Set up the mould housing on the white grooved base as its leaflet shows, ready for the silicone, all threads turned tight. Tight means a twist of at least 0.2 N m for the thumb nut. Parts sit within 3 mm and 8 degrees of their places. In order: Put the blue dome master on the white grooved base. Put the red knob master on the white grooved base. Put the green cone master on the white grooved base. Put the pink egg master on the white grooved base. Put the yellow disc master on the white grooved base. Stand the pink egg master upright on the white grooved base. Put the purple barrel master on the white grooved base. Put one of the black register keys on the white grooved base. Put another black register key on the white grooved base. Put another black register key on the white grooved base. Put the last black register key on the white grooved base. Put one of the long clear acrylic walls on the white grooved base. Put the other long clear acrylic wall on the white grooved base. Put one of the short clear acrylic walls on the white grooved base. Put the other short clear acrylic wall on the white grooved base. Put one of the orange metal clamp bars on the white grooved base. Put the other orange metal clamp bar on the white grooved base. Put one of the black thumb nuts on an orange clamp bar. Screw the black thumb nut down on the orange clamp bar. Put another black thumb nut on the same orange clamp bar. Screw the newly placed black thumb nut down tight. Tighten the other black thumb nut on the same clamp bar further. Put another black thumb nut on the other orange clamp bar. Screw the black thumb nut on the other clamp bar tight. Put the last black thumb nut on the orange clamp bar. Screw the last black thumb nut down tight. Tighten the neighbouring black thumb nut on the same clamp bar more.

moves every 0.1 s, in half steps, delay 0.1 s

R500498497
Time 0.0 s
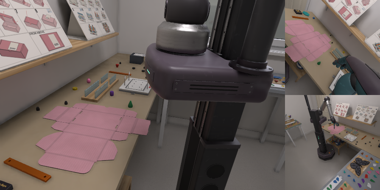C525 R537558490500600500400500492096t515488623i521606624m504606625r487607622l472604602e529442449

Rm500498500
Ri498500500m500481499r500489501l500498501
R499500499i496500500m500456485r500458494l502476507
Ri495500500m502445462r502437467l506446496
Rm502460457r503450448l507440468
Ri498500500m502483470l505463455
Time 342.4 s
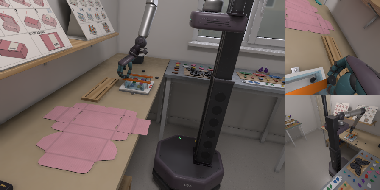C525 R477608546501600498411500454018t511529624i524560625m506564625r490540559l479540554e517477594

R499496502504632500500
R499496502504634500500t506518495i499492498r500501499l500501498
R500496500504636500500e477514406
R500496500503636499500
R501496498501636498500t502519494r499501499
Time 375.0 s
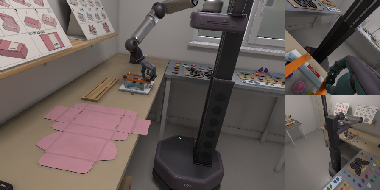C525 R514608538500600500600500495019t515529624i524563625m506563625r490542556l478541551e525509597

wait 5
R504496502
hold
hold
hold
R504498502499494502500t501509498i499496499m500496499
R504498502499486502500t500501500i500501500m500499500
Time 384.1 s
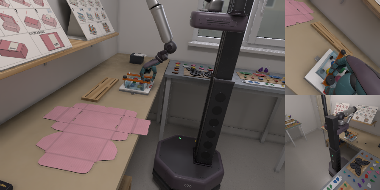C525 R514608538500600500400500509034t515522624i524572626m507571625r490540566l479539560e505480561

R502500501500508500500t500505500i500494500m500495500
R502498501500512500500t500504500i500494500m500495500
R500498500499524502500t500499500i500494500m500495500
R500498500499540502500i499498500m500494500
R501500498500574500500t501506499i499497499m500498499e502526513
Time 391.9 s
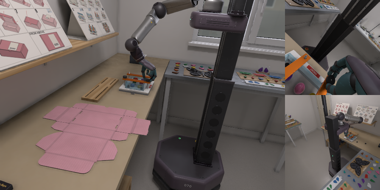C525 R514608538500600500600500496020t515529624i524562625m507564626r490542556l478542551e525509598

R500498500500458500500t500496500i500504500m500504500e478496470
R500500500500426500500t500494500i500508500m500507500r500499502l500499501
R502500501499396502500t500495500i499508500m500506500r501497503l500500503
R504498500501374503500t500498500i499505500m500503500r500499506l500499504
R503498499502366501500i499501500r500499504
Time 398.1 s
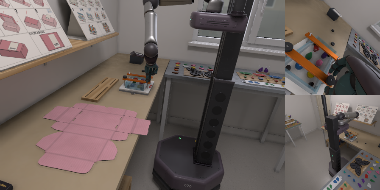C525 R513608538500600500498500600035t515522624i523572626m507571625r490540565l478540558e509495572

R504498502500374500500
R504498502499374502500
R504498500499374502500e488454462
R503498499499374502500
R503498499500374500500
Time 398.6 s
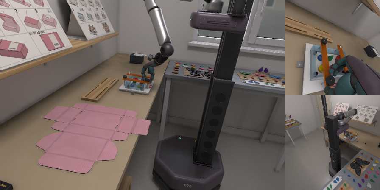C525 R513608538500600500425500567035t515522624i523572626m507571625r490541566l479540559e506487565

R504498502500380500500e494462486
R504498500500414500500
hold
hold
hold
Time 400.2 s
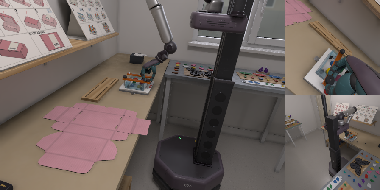C525 R514608538500600500401500516022t515527625i524563626m507563626r490541566l479540559e505481562

R502500501500568500500t502521493i498489496m499492496r500500498l500500498
R504500502500576500500t504534487i498484494m499486493r500500497
R502498501500580500500t506536485i497482493m499484492l500500497e504526518
R502498501500580500500i497482493r500500497
R502498501500580500500m499484492r500500497l501501498
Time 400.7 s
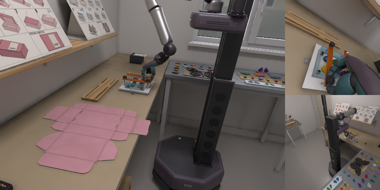C525 R514608538500600500421500561018t514529624i524561625m506562625r490540563l479540556e506486564

R502498501500580500500r500500497l501501498
R502498501500580500500r500500497l500501498
R502498501500580500500t507532487i496484494m499485493l500500498e511532531
R502498501500580500500t507533486i496483494m499484493r500501497l500500498
R502498501500580500500t506526490i497486495m499488494l500501498
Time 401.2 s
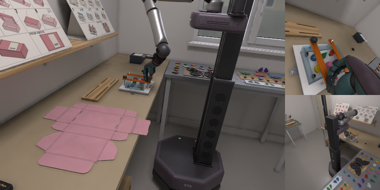C525 R514608538500600500468500595018t514529624i524561625m506562625r490540559l479541553e508492569

R502498501498580499500t506525491i498486495m500489495
R502498501498580499500r499501499l500501499
R502498501498580499500t506527490i497485495m500487495
R502498501500580500500t507530488i497484494m499485494r500501499e519532537
R502498501500580500500t508533486i496482493m499483492r500501499
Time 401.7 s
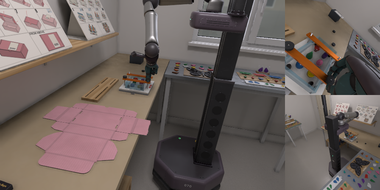C525 R514608538500600500525500597018t513529624i524562626m507563625r490542557l478542551e511498576

R502498501500580500500t509535485i496481492m499482491
R502498501498580499500
R502498501498580499500
R503498499498580499500
R503498499500580500500
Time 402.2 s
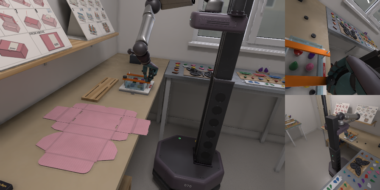C525 R514608538500600500574500568018t512529624i523561625m507563625r490543556l478542551e516504584

R501498498500580500500e534526550
R501498498500580500500
R501498498498580499500t513535485
R501498498499570502500
R501498498499560502500
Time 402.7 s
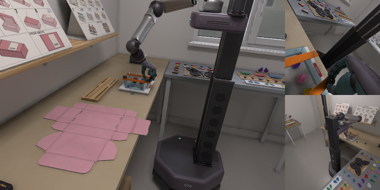C525 R514608539500600500597500523018t512529624i523561625m507563625r490543556l478542551e521508593

R501498498499548502500
R500498500500540500500t515535484
R499498502500534500500
R500498500499532502500
R500498500499528502500
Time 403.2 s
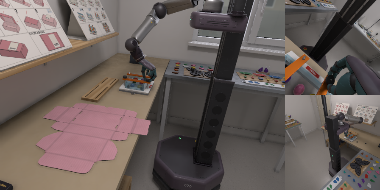C525 R514608538501600500599499485018t512530624i523562625m507563625r490543556l478542551e528510600

R501498498499526502500t515535484
hold
hold
hold
hold
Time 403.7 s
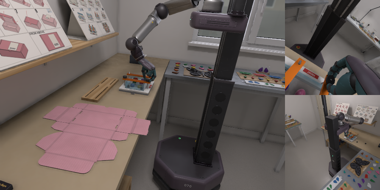C525 R514608538500600500596500473018t513530624i523562625m507563625r490543556l478542551e530510603

Rt508518494i498490497m499490496
Rt499500500i500499500m500499500
Rt500498500i500502500m500502500
Rt500496500i500504500m500504500
R501500498500498500500t502492500i500509499m500508499r500499502l500499501
Rt502494500i499509499m499507499r500497503l501498505
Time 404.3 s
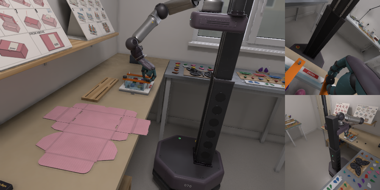C525 R514608538500600500596500472024t512527624i524565626m507567626r490543556l478542551e530510603

Ri499506500m499503500r500498506l500499503
R504500502500498500500t501500500i500501500r500499504l501498503
Rl501498503
Rm500499500r500500502
Ri500499500r500500502l500500502
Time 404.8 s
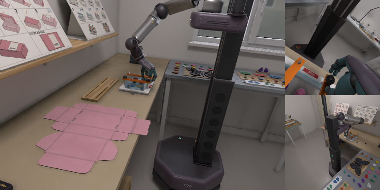C525 R514608538500600500596500474035t514522624i524572625m506572625r490540562l479539557e529510602

Rt501500500r500500502
Rt501504500i500496500m500495500r500500503l500501502
Ri500496500
R502498501499502502500i500496500m500495500
Rt500503500i500496500m500495500
R503498499500504500500i500496500m500495500
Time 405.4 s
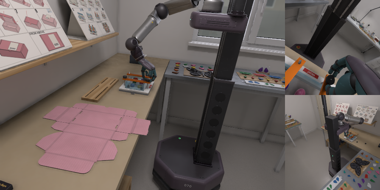C525 R514608538500600500596500473027t515526624i524568625m506567625r490540566l479539559e530510602

R503498499500504500500t500503500i500496500m500499500
R503498499500506500500t500500501i500495500m500501499
R502498501500506500500t500505499i500498499m500496498
R502498501500512500500t502518494i498492497m499489496r500501498l500500498
R502500501500518500500t503526491i498489496m499486495r500500497
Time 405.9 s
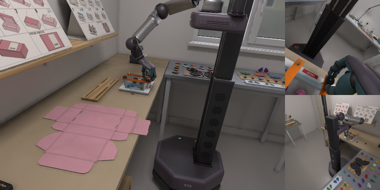C525 R514608538500600500595500470021t515528624i524564625m506564625r490540566l479539559e531511604

R502498501500526500500t503524491i498489496r500500497l501500497
R503498499500532500500t503526490i498487495m500486494r500500497e515492519
R501498498500534500500t504529488i498486495m500484493r500500497l501501498
R501498498500536500500t505532486i498485495m499482492r500500497l500500498e516488522
R501498498500536500500r500500497l500500498
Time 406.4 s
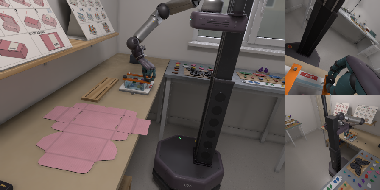C525 R514608538500600500588500452019t514530624i524562625m507564625r490540561l479540555e534510607

R503498499499536502500l500500498
R503498499499534502500i496485494r500501497l500501498
R503498499499532502500
R501498498500524500500
Rt511532486r499501499l500501498
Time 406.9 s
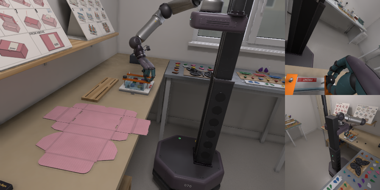C525 R514608539500600500575500434017t510530623i524561624m505563625r490541558l479541553e538510612

hold
hold
R499498497500514500500t513532486m500482491r500502499e503492506
R501498498500524500500
R501498498499534502500
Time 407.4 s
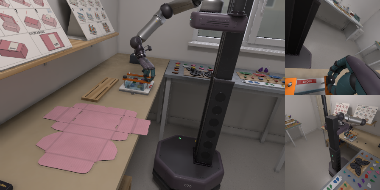C525 R514608539500600500569500427017t510531623i524561624m505563625r490543556l478542551e540509613

R501498498499534502500t514532486
R501498498499526502500
R499498497500516500500t517532486
hold
Rt518533485
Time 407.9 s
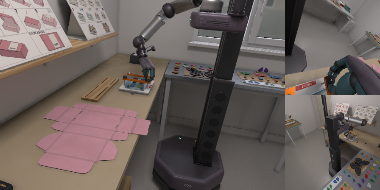C525 R514608538500600499555499417017t508531623i524561624m506563625r490543556l478542551e543509616

hold
hold
R500498500500514500500t519533485i497486495e499486506
R500498500500526500500
R500498500500534500500t520533484i496485494
R503498499502536501500
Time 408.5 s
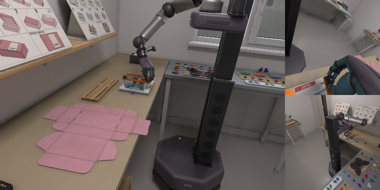C525 R514608538500600499550499414016t509531623i525562625m505562625r490543556l478542551e543508617

R505498503502526501500i496482493m500486493
hold
R507498504500506500500
hold
Rt519532484i496480492m499486493
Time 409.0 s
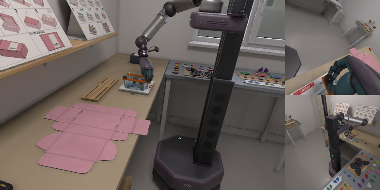C525 R513608538500600500536500407016t511531623i524563625m506560624r490543556l478542551e546507619

hold
Rt511517495i498490497m500493497
Rt499500500i501500500m501500500
Rt500498500i500502500m501503500
Rt502496500i500505500m500504500
Rt504492500i500508500m500508500r500499502l500499501
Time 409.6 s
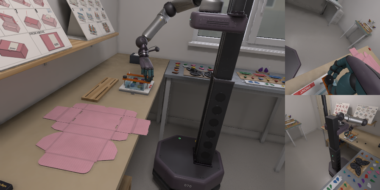C525 R513608538500600499535499406020t508529623i524565625m506563624r490543556l478542551e546507619

Rt506492501i500506500m500509501r500500504l501498505
Rt504495501i499503500r500499505l500499504
Rt503499501m500502501r500497505l501498504
Rr500497504l500499504
Rm500499500r500498503l501499504
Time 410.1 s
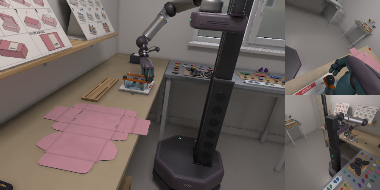C525 R514608538500600500535500406036t515521624i524572625m506572625r490540562l479539556e546507619

R503488499t500501500r500500502
R500472500500504500500r500500502
R493458501500512500500
R479454505500524500500r500501501
R463460510500534500500
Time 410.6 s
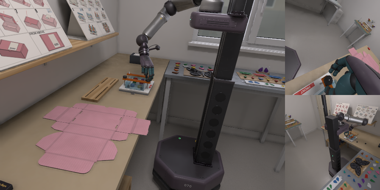C525 R513604538500600500532500405034t515522624i524572625m506571625r490540565l479539559e547503621

R446468512500542500500
R433480514500546500500
R425488517500548500500
R423494518500550500500
R424496516499550502500
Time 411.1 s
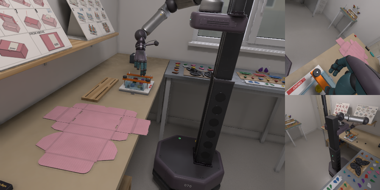C525 R502599541500600500505500400034t515522624i524572625m506571625r490540566l479539559e548500623

R425500517499550502500
R425502517499550502500
R427508518500548500500
R430514517500546500500
R441522514502542501500
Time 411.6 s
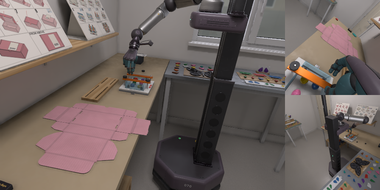C525 R486599545500600499469499405034t515522624i524572625m506571625r490540566l479539559e545498621

R456532510502538501500
R474538506501528503500
R487540502499518502500
R497532501
R503520499
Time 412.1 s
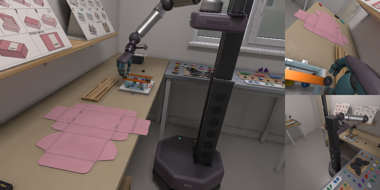C525 R477606547500600499446499416034t515522624i524572625m506571625r490540566l479539559e540499617

hold
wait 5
R501498498
hold
hold
R501500498500494500500
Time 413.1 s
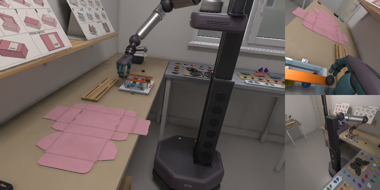C525 R477608547500600499446499416034t515522624i524572625m506571625r490540566l479539559e540500617

R503500499500488500500
R502500501500474500500
R502498501502460501500
R502498501500436500500e500546482
R501498498500414500500
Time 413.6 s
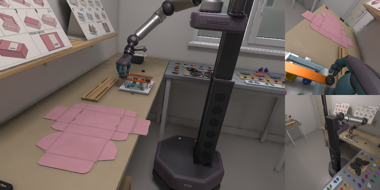C525 R477608547500600500465500406034t515522624i524572625m506571625r490540566l479539559e542507616

R501498498500394500500e449526443
R501498498499382502500
R501498498499378502500
R504498497498378499500
R504496497500408500500
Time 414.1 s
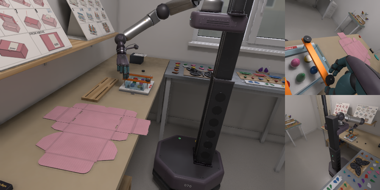C525 R476608547499600500536500407034t515522624i524572625m506571625r490540566l479539559e533511606

R503496499501446498500
hold
hold
hold
hold
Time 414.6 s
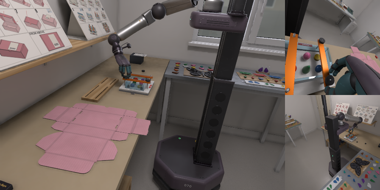C525 R477608546500600500563500423034t515522624i524572625m506571625r490540566l479539559e525510596

R502500501500502500500t500505500i500495500m500495500
R502500501500504500500
R502498501500508500500t500505500i500495500m500495500
R502498501500512500500t500504500i500495500m500495500
R503498499499520502500t500504500i500495500m500495500
R503498499499532502500t500499500i500495500m500495500
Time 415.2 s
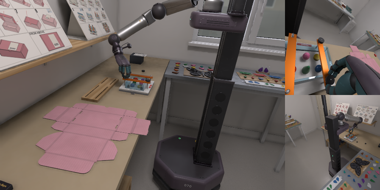C525 R477608547500600500560500420022t515527625i524565626m506564626r490540566l479539559e526511597

R502498501500548500500t501508498i499497499m500497498
R502498501500562500500t503522493i498492497m499492496r500500498l500501498
R502500501500570500500t505535486i498486495m499486493r500500497l501500497
R502498501500572500500t506535485i498484494m499483492r500500497l501500497
R503498499500564500500t508535485i497482493m499483492r500500497l501500497
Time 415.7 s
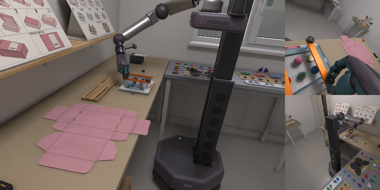C525 R477608547500600500531500405018t512530624i524563625m506563625r490540564l479539557e532511605

R503498499500552500500r500500497
R503498499499542502500t510534485m500483492r500500497l500500498
R503498499499536502500r500500497l500500498
R503498499499532502500
R503498499500528500500m500485493r500501498l500501498
